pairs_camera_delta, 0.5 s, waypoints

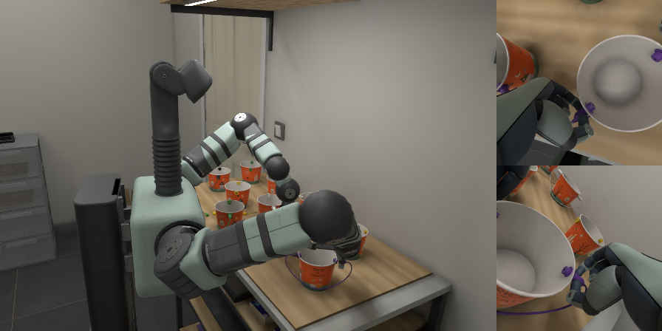R 267 278 1044, 3 86 51, 41 -48 78, 0, tips 12 29 90, 15 47 92, 5 38 52, -9 36 47. L 135 269 1068, 0 92 -38, -9 -38 -92, 1, tips 13 -28 90, 16 -46 92, 5 -38 53, -8 -36 47. Base. Camera 677, 2 -95 -32

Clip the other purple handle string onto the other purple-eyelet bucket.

R: position x=-8 y=+2 z=+1 rotation rx=-15.2 ry=-2.2 rz=+3.8 grip=-1 thumb thumb_x=+8 thumb_y=+16 thumb_z=-7 index index_x=+4 index_y=-18 index_z=-14 middle middle_x=+0 middle_y=+0 middle_z=+0 ring ring_x=+0 ring_y=+0 ring_z=+0 | L: position x=+5 y=+0 z=-2 rotation rx=-1.7 ry=-0.4 rz=+0.0 grip=-1 thumb thumb_x=+4 thumb_y=-17 thumb_z=-9 index index_x=+3 index_y=+15 index_z=-11 middle middle_x=+0 middle_y=+0 middle_z=+0 ring ring_x=+0 ring_y=+0 ring_z=+0 | base forward=+0 left=+0 turn_left=+0.0
